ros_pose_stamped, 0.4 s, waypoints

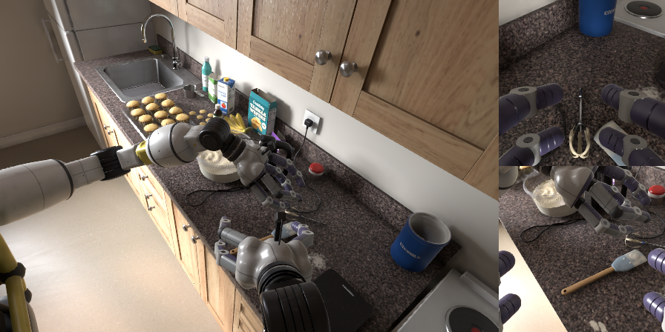R 676 -135 233, 43 70 -57, 82 -57 -8, 159, tips 29 -93 235, 29 92 235, -29 92 235, -29 -93 235. L 934 0 124, 52 -66 -54, -78 -62 0, 44, tips 29 35 234, 29 -35 234, -29 -34 234, -29 35 234. Camera 348 -463 874, 48 58 -66, 80 -59 6
right_pose: {position: {x: 0.6760, y: -0.1351, z: 0.2330}, orientation: {x: -0.793, y: -0.393, z: -0.394, w: 0.247}}
right_gripper: {position: 0.1594}
right_thumb: {thumb_x: 0.0295, thumb_y: -0.0927, thumb_z: 0.2347}
right_index: {index_x: 0.0295, index_y: 0.0924, index_z: 0.2348}
right_middle: {middle_x: -0.0295, middle_y: 0.0923, middle_z: 0.2348}
right_ring: {ring_x: -0.0295, ring_y: -0.0925, ring_z: 0.2348}
left_pose: {position: {x: 0.9339, y: -0.0003, z: 0.1239}, orientation: {x: 0.792, y: -0.381, z: 0.430, w: 0.208}}
left_gripper: {position: 0.0435}
left_thumb: {thumb_x: 0.0295, thumb_y: 0.0346, thumb_z: 0.2345}
left_index: {index_x: 0.0295, index_y: -0.0345, index_z: 0.2344}
left_middle: {middle_x: -0.0295, middle_y: -0.0345, middle_z: 0.2344}
left_ring: {ring_x: -0.0295, ring_y: 0.0348, ring_z: 0.2344}

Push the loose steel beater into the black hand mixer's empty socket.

right_pose: {position: {x: 0.6761, y: -0.1348, z: 0.2330}, orientation: {x: -0.793, y: -0.394, z: -0.393, w: 0.247}}
right_thumb: {thumb_x: 0.0295, thumb_y: -0.0925, thumb_z: 0.2342}
right_index: {index_x: 0.0295, index_y: 0.0925, index_z: 0.2345}
right_middle: {middle_x: -0.0295, middle_y: 0.0925, middle_z: 0.2345}
right_ring: {ring_x: -0.0295, ring_y: -0.0931, ring_z: 0.2345}
left_pose: {position: {x: 0.9457, y: -0.0125, z: 0.1048}, orientation: {x: 0.792, y: -0.379, z: 0.431, w: 0.207}}
left_gripper: {position: 0.0439}
left_thumb: {thumb_x: 0.0295, thumb_y: 0.0346, thumb_z: 0.2349}
left_index: {index_x: 0.0295, index_y: -0.0349, index_z: 0.2347}
left_middle: {middle_x: -0.0295, middle_y: -0.0349, middle_z: 0.2347}
left_ring: {ring_x: -0.0295, ring_y: 0.0353, ring_z: 0.2347}
